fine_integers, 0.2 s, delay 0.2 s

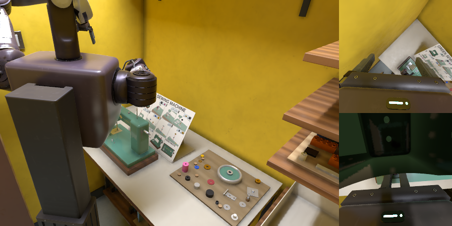R 433 79 71, 9 -8 -99, -65 -76 0, 18. L 601 216 554, 38 -1 -92, -1 -100 1, 110. Base. Camera -601 -372 822, 87 7 -48, 11 -99 6
43277,7850,7054,28961,-10774,1786,1817,60114,21610,55353,30708,-52,6102,11000,0,0,0

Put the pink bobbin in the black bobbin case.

43493,7654,6922,29415,-10958,65,41,60142,21548,55347,30710,-53,6099,11000,-3,13,1
